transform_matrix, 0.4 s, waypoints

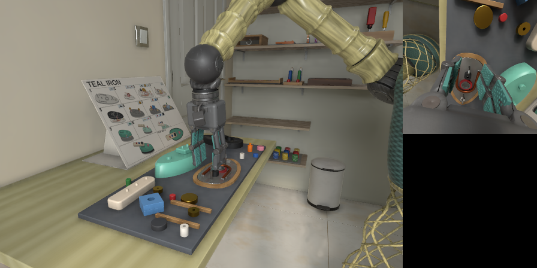R 742 -21 85, -7 -8 -99, 79 -61 -1, 44. Camera 831 581 306, -11 -96 -25, -99 12 0
matrix: 0.604 0.794 -0.067 0.742 0.790 -0.608 -0.077 -0.021 -0.102 -0.006 -0.995 0.085; gripper: 0.044

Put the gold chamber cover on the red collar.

matrix: 0.715 0.664 -0.218 0.783 0.637 -0.748 -0.188 0.046 -0.288 -0.005 -0.958 0.069
